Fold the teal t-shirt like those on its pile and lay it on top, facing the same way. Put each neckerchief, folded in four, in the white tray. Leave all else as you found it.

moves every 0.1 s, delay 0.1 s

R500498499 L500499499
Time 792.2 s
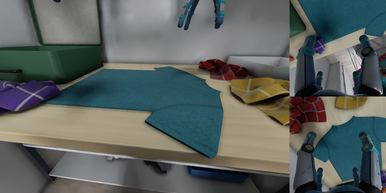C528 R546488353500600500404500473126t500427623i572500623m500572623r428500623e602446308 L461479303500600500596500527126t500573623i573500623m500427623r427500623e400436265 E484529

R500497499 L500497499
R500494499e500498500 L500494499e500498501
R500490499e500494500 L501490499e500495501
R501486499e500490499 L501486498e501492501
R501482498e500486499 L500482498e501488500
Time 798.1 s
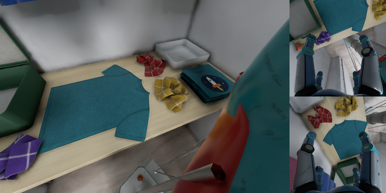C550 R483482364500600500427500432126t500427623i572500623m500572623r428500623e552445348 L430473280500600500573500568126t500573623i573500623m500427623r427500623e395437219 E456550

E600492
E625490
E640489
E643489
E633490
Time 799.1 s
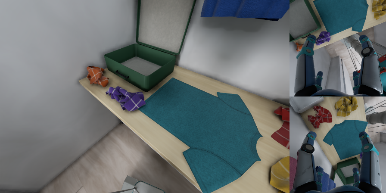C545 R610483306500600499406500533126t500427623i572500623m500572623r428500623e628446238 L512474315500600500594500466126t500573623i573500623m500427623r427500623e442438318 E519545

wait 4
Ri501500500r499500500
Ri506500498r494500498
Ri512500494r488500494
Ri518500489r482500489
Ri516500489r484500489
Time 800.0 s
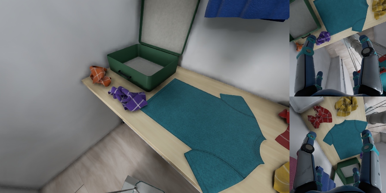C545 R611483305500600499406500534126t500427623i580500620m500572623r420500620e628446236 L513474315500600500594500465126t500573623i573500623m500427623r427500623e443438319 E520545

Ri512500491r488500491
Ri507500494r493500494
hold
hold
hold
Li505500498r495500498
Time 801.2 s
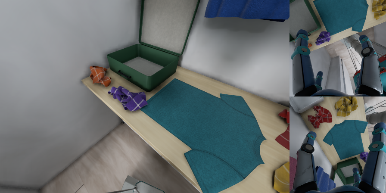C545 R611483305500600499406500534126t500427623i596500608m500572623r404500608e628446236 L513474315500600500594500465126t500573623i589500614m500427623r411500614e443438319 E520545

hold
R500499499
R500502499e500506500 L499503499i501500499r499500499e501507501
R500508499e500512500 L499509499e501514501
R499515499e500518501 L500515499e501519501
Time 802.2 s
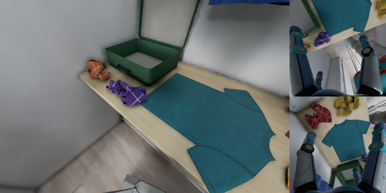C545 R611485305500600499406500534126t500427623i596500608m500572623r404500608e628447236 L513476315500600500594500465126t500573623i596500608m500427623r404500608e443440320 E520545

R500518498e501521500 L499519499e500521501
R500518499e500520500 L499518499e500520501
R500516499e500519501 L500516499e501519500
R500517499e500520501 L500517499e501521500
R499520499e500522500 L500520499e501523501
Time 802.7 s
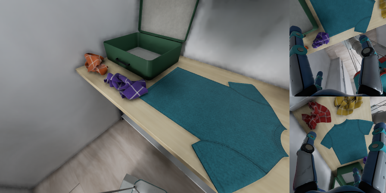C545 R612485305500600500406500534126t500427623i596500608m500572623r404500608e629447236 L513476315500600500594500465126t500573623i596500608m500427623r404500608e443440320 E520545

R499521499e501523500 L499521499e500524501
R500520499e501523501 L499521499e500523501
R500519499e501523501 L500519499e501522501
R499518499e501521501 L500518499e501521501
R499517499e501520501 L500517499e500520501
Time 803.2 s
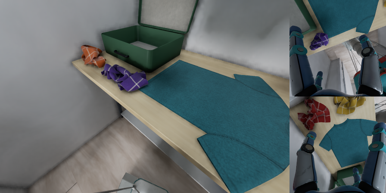C545 R611485305500600500406500534126t500427623i596500608m500572623r404500608e629448237 L513476315500600500594500465126t500573623i596500608m500427623r404500608e443441321 E520545

R500515499e501519500 L499515499e500519501
R500511498e500517501 L499511499e501516500
R500504499e500510501 Le501509499
L500500498
R499498499
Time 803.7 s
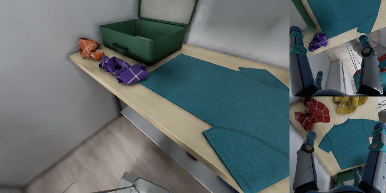C545 R612482305500600500406500535126t500427623i596500608m500572623r404500608e629448237 L513474315500600500594500465126t500573623i596500608m500427623r404500608e444441321 E520545

hold
hold
hold
L499499499 E492499
E470498
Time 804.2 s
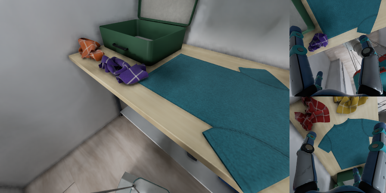C545 R611483305500600499406500534126t500427623i596500608m500572623r404500608e629449237 L513474314500600500594500465126t500573623i596500608m500427623r404500608e444441321 E520545

E439495
E406493
E379491
E362490
E357489
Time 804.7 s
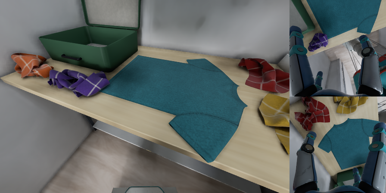C543 R570483344500600500400500492126t500427623i596500608m500572623r404500608e614449290 L476475312500600500600500507126t500573623i596500608m500427623r404500608e411442288 E495543

E364489
E384491
E413493
E448496
hold
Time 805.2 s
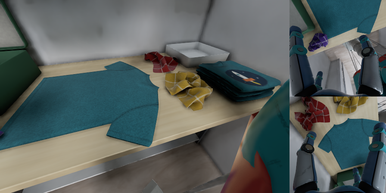C540 R487485362500600500425500433126t500427623i596500608m500572623r404500608e555450346 L432476280500600500575500566126t500573623i596500608m500427623r404500608e393443222 E458540

hold
hold
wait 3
E502500
E519503
E548507
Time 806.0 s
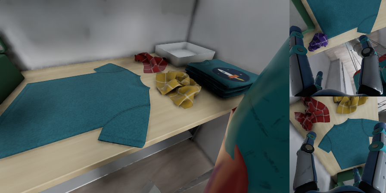C540 R480485361500600500429500430126t500427623i596500608m500572623r404500608e549450348 L429476276500600500572500569126t500573623i596500608m500427623r404500608e394443217 E455540

E581511
E605514
E611515
E597513
E566509
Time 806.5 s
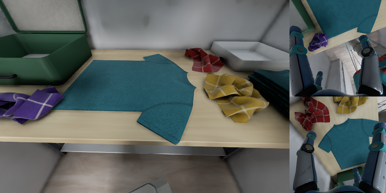C544 R542483357500600500405500470126t500427623i596500608m500572623r404500608e598449314 L458475304500600500596500530126t500573623i596500608m500427623r404500608e400442267 E482544

hold
hold
hold
hold
hold
hold
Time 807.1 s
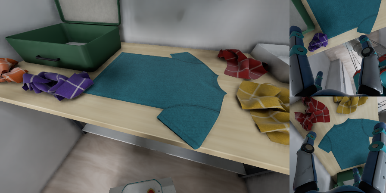C545 R563483348500600500401500486126t500427623i596500608m500572623r404500608e611449296 L472474310500600500599500513126t500573623i596500608m500427623r404500608e408441284 E492545

R499499496500497500500t500502500m500499500 L499501500t500498500m500502500
R497501493500494500500t500510500m500490500e503497497 L498504500500501500500t500490500m500510500e496498498
R495503490500490500500t500512500m500488500e505494496 L496507501500502500500t500488500m500512500e495497497
R494504487500488500500t500511500m500489500 L495509501500503500500t500489500m500511500e493499497
R493506485500485500500t500508499m500490499 L494512502500503500500t500492500m500511500e494498497
R492507483500484500500t500506500m500490500 L494513502500503500500t500494500m500511500e493497496
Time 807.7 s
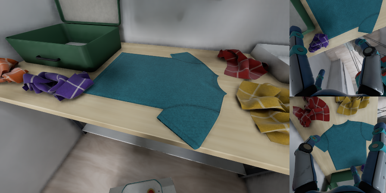C545 R561485344500600500404500473108t500439623i596500608m500561624r404500608e612447295 L470478311500600500599500510108t500561623i596500608m500439623r404500608e406441283 E492545

R492507483500483500500t500505500m500489500 L494513502501503500500t500495500m500511500e493500497
R492507483500483500500t500505500m500488500 L494513502501503500500t500495500m500511500e494505499
R492507484500483500500t500506500m500489500 L494514502500503500500t500494500m500511500e494509500
R492508484500483500500t500508500m500489500 L494514502500502500500t500492500m500512500e494509500
R492508484500484500500t500508500m500488500 L494514502500503500500t500492500m500512500e494510500
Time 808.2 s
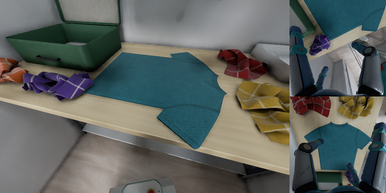C545 R557489336501600500417500444083t500449623i596500608m500545623r404500608e615450294 L467486313500600500600500504082t500551624i596500608m500455624r404500608e402442282 E492545

R492508483500484500500t500508500m500488500 L494513502500503500500t500492500m500512500
R492508484500483501500t500507500m500488500 L495513502500503500500t500493500m500506500
R492509484500483501500t500512500m500494500 L495514502500503500500t500488500m500506500
R492509484500483500500t500512500m500495500 L495514501500503500500t500488500
R492509484500483500500t500512500 L495513501500503500500t500496499m500508498
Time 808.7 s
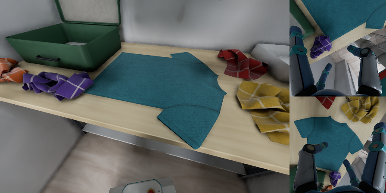C545 R552495327500600500439500421054t500462623i596500608m500529624r404500608e616452293 L464494315500600500600500499056t500538624i596500608m500469624r404500608e400447282 E492545

R492509484500483500500t500506498i499500501m500488496r501500501 L496513501500503500500t500489496i496500503m500519493r504500503
R493510484500484500500t500503500i501500500m500499500r499500500 L496514501500503500500t500497500i501500500m500499500r499500500
R493510485500484500500t500501500 L496514502501503500500i501500499r499500499
R492510485500483500500 L496514501501503500500
R492510484500483500500 L496514501500503500500
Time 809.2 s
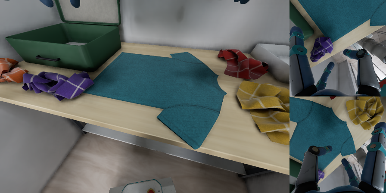C545 R548501319500600500468500405038t500473623i597500608m500524623r403500608e616455294 L461502316500600500600500493039t500528623i595500609m500476622r405500609e398452282 E492545

R493510484500484500500 L496514501500503500500
R493510485500484500500m500501500 L497514501500503500500
R493510485500483500500 L497513500500503500500
R493511485500483500500 L497514500500503500500
R493511485500483500500 L497514500500503500500
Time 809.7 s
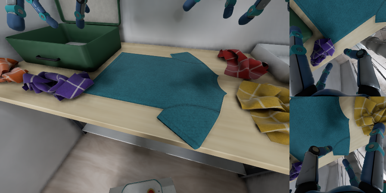C545 R544507311500600500500500400040t500473623i595500610m500527623r405500610e615459295 L459511317500600500599500487044t500529623i596500608m500471623r404500608e396456281 E492545

R493511485500483500500 L498514501500503500500
R493511485500483500500 L498514500500503500500
R493511485500484500500 L498514500501503500500
R493511484500484500500 L499513500501503500500
R493511484500483500500 L499514500500503500500
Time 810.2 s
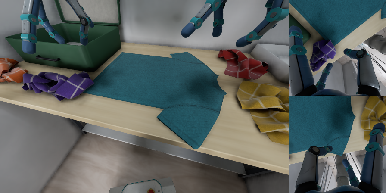C545 R540514303500600500531500405040t500473623i595500610m500527623r405500610e612463297 L458519318500600500598500481044t500529623i596500608m500471623r404500608e395461281 E492545

R492511484500483500500e494506504 L499514500500503500500
R492511485500484500500e492506504 L499514499500503500500
R493511484500484500500e491508504 L499514499500503500500
R493512484500483500500e491508505 L499515499
R492511484500483500500e490510505 L500514500500501500500
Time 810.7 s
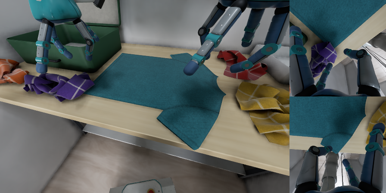C545 R536522295500600500560500420040t500473623i595500610m500527623r405500610e608468300 L458529318500600500597500476044t500529623i596500608m500471623r404500608e395466281 E492545

R492511485500483500500e489512504 L500514500
R493513485500483500500e491509504 L500513499
R494515485500483500500e490512503 L500515498
R494515486500483500500e491512503 L500515499
R495517487500484500500 L500514500
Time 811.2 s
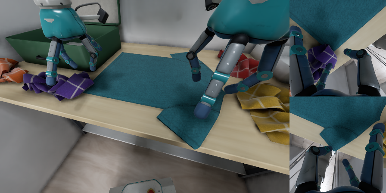C545 R531529287500600500582500443040t500473623i595500610m500527623r405500610e602473302 L457537318500600500597500475044t500529623i596500608m500471623r404500608e396471281 E492545

R495518488500484500500 L500514499
R496519489500483500500 L500514499
R497521490500484500500 L500515499
R498524492500491500500 L500513499
R498526494500497500500 L500511499
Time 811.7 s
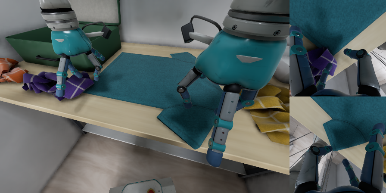C545 R529539281500600500596500472040t500473623i595500610m500527623r405500610e598480303 L458545318500600500597500475044t500529623i596500608m500471623r404500608e397475281 E492545

R499523495 L500509499
R500516496 L500506500
R500508498
hold
R500499499
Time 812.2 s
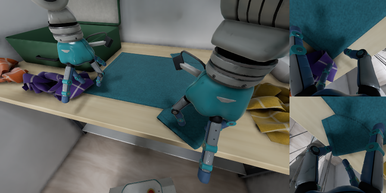C545 R528550279500600500597500474040t500473623i595500610m500527623r405500610e597488301 L457550318500600500597500475044t500529623i596500608m500471623r404500608e397478281 E492545

hold
hold
hold
R500498499 L500498499
R500497499 L500497498
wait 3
R500501499 L501500499
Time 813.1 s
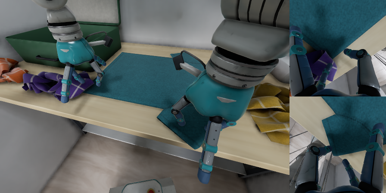C545 R528550279500600500597500474040t500473623i595500610m500527623r405500610e597488301 L457550318500600500597500475044t500529623i596500608m500471623r404500608e397478281 E492545

R500503499 L503503498
R500506499 L504506496
R499507499 L504507496
R499509499 L502508496
R500510499 L501510497
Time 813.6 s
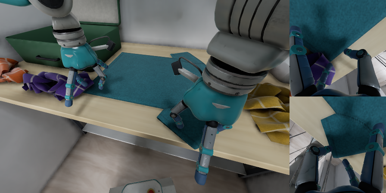C545 R528553278500600500597500474040t500473623i595500610m500527623r405500610e597490300 L459553317500600500597500475044t500529623i596500608m500471623r404500608e398479281 E492545

R500510499 L500510499
R500508499 L500508500
R500506499 L500506499
R500504499 L501504499
L501502499
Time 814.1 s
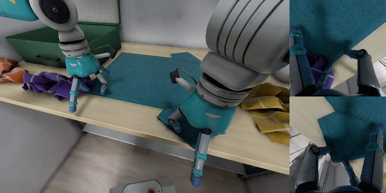C545 R528558278500600500597500474040t500473623i595500610m500527623r405500610e597493299 L459558316500600500597500475044t500529623i596500608m500471623r404500608e399483281 E492545

L500500499
hold
hold
R501500499 L500499500
R501501499 L500500500
R500501500 L500501499
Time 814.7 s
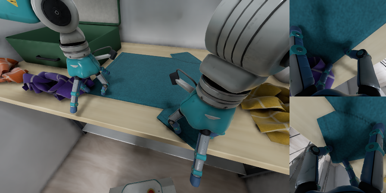C545 R528559278500600500597500474040t500473623i595500610m500527623r405500610e597493299 L459559316500600500597500475044t500529623i596500608m500471623r404500608e399483281 E492545

R500501500 L500501499
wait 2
Rt500503500i501500499m500497500r499500499 Lt500496500m500504500
Rt500508497i500500499m500487495r500500499 Lt500491497i498500502m500512496r502500502
Rt500517493i498500502m500474488r502500502 Lt500482492i496500503m500525489r504500503
Rt500522489i495500504m500469482r505500504 Lt500479490i495500504m500528485r505500504
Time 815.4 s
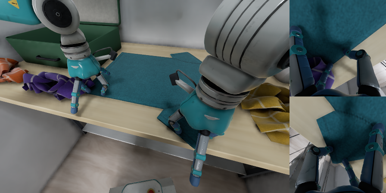C545 R528559278500600500597500474034t500476622i594500610m500523622r406500610e597494299 L459559316500600500597500475037t500525623i596500608m500475623r404500608e400483281 E492545

Rt500514494i495500504m500482490r505500504 Lt500489496i495500504m500515493r505500504
Rt500508497i495500504m500491496r505500504 Lt500493498i495500504m500509497r505500504
Rt500488508i506500495m500519512r494500495 Lt500513508i504500497m500481511r496500497
Rt500489507m500515511 Lt500510507m500486510
Rt500493505 Lt500507505i506500495m500487508r494500495
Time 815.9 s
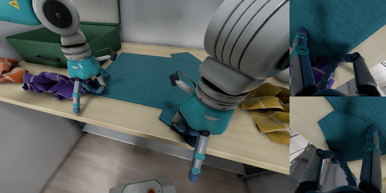C545 R528560278500600500597500474000t500491618i590500614m500503614r410500614e597494299 L459559316500600500597500475001t500510618i590500613m500495615r409500613e400484281 E492545

Rt500505501m500503502 Lt500495501
Rt500510499i500500499m500495498r500500499 Lt500490499i499500500m500505499r501500500
R500500499t500514495i498500502m500486493r502500502 Lt500485494i496500504m500516492r504500504
Rt500517491i495500504m500478487r505500504 Lt500480488i495500504m500526483r505500504
Rt500514491i495500504m500480487r505500504 Lt500482487i495500504m500525481r505500504
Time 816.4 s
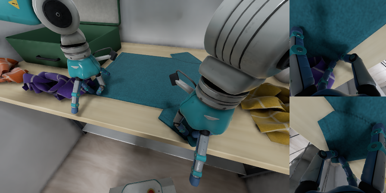C545 R528560278500600500597500474002t500494621i595500610m500509620r405500610e597494299 L459559316500600500597500475004t500507621i594500610m500489621r406500610e400484281 E492545

Rt500512492i495500504m500484489r505500504 L500499499t500487491i494500505m500518487r506500505
Ri495500504m500485490r505500504 Lt500508505i506500495m500493506r494500495
Rt500512492i494500504m500488493r506500504 Lm500494506
Rm500489493 Lt500504502m500495503
Rt500511493i495500503m500489494r505500503 Lt500492496i501500499m500509495r499500499
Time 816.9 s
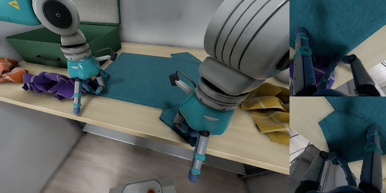C545 R528560278500600500597500474000t500494621i587500616m500505618r413500616e597494299 L459560316500600500597500475002t500507622i593500612m500491621r407500612e400484281 E492545

Rt500518487i495500503m500481486r505500503 Lt500483490i497500502m500522485r503500502
Rt500523482i495500503m500475479r505500503 Lt500477483i495500504m500530475r505500504
Rm500474478 Lt500479483i495500504m500528475r505500504
Rt500523481i497500501r503500501 Li495500504r505500504
Ri498500501r502500501 Lt500501503i505500495m500497504r495500495
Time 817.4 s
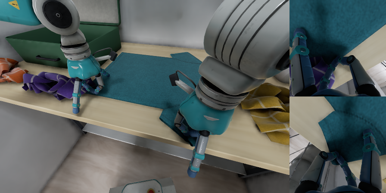C545 R528560278500600500597500474000t500495621i580500620m500505618r420500620e597494299 L459559316500600500597500475000t500502620i591500613m500495619r409500613e400484281 E492545

Ri498500501m500474477r502500501 Li507500494r493500494
Ri497500501r503500501 Lt500500502m500499503
Ri498500501r502500501 Lt500497501m500503501
Ri498500501r502500501 Lt500496501m500504501
Lm500505500
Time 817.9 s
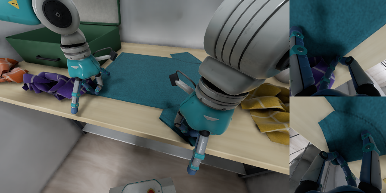C545 R528560278500600500597500474000t500495621i576500622m500504618r424500622e597494299 L459559316500600500597500475000t500503623i596500609m500493623r404500609e400483281 E492545

Lm500508501
Lm500509500
Lt500489494i499500501m500516493r501500501
Lt500477484i496500504m500527476r504500504
Lt500468473i495500504m500537459r505500504
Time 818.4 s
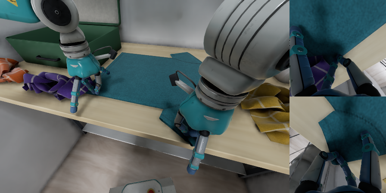C545 R528560278500600500597500474000t500495621i576500622m500504618r425500622e597494299 L459558317500600500597500475000t500504626i596500608m500496627r404500608e399483281 E492545

Lt500467472i495500504m500538458r505500504
Li495500504m500539460r505500504
R500499500 Lt500475479m500535466
R500498500 L500501499t500495492i501500499m500514487r499500499
R500497500 L500500499t500518499i505500495m500483498r495500495
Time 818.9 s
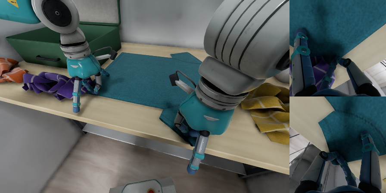C545 R528560278500600500597500474000t500495621i576500622m500504618r425500622e597494299 L459559316500600500597500475000t500501624i590500614m500494625r410500614e400483281 E492545

R500496500 L500498499t500533501i507500494m500474499r493500494
R500495500 L500495499t500528502m500472501
R501495500 L500494500t500518500
R501495500 L500495500t500506499m500491500
R500495500 L501496500
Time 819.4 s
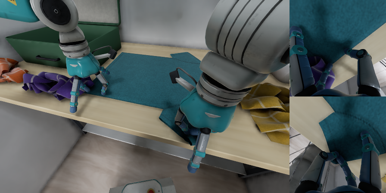C545 R528558279500600500597500474000t500494621i576500622m500504618r425500622e597493299 L459558316500600500597500475048t500532624i596500609m500469623r404500609e399483281 E492545

R500495500 L501496499
R500495500 L500496499
R500494500 L500497500
R501494501
R501495501 L501498501
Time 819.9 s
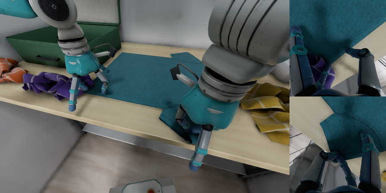C545 R528556279500600500597500474000t500494621i576500622m500504618r425500622e597492300 L459557317500600500597500475054t500534623i596500608m500466623r404500608e399482281 E492545

R500495501 L502498501
R500495501 L502498502
R501495501 L502498502
R501496501 L502498502
R500496501 L502498503
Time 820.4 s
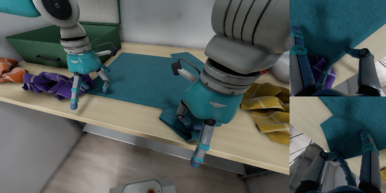C545 R528554280500600500597500474000t500494621i576500622m500504618r425500622e598490300 L460556318500600500597500475054t500534623i596500608m500466623r404500608e400482282 E492545

R500496501
L501498501
R500497499
R500498499
L500499500
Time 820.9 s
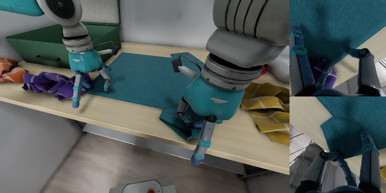C545 R529552281500600500597500474000t500494621i576500622m500504618r425500622e598489300 L461556319500600500597500475054t500534623i596500608m500466623r404500608e401482282 E492545

hold
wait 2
L500500499
L501501499
L501503498
L501504498
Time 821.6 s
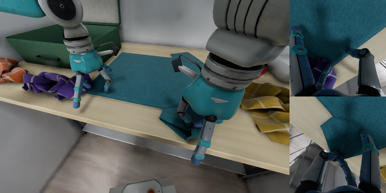C545 R529552281500600500597500474000t500494621i576500622m500504618r425500622e598489300 L461557319500600500597500475054t500534623i596500608m500466623r404500608e402482282 E492545

L501504498
L501503498
L500503498
L500502499
hold
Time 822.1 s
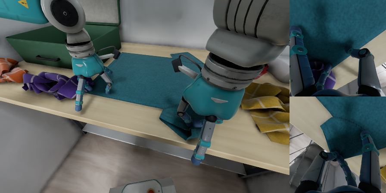C545 R529552281500600500597500474000t500494621i576500622m500504618r425500622e598489300 L461559319500600500597500475054t500534623i596500608m500466623r404500608e402484282 E492545

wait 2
Lt500499500m500501500
Lt500490497i497500502m500514496r502500502
Lt500481493i495500504m500526490r505500504
Lt500478491i495500504m500531486
L500499499t500487495i495500504m500518493r505500504
Lt500496500i496500503m500505500r504500503
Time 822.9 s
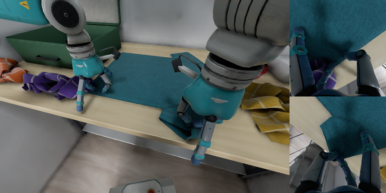C545 R529552281500600500597500474000t500494621i576500622m500504618r425500622e598489300 L461560318500600500597500475015t500516617i592500611m500488615r407500611e402484282 E492545

Lt500505504i499500500m500493506r500500501
Lt500513506i504500497m500483509r496500497
Lt500515506i506500496m500479509r494500495
Lt500514504i506500496
Lt500530504i501500500m500512496r499500499
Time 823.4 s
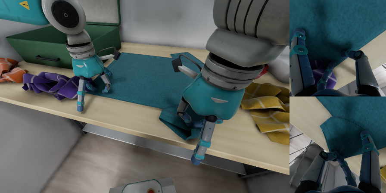C545 R529552281500600500597500474000t500494621i576500622m500504618r425500622e598489300 L461560318500600500597500475027t500522621i593500611m500481621r407500611e402484282 E492545

Lt500514503i497500502m500529484r505500504
Lt500498499i494500505m500537474
L500502498500500501500t500485495i495500504m500527480r505500504
Lt500507499i499500500m500487514r501500500
Lt500497501i505500495m500464521r494500495
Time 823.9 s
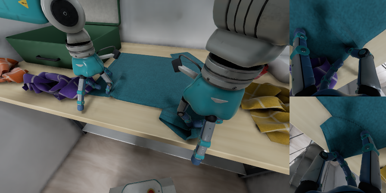C545 R529552281500600500597500474000t500494621i576500622m500504618r425500622e598489300 L461559318500600500597500475006t500530622i591500613m500511602r409500613e402484282 E492545

Lm500464517
Lt500494502i505500497m500475506r495500496
Lt500496501
L499499500500500500500t500498500
Lt500499498m500496500
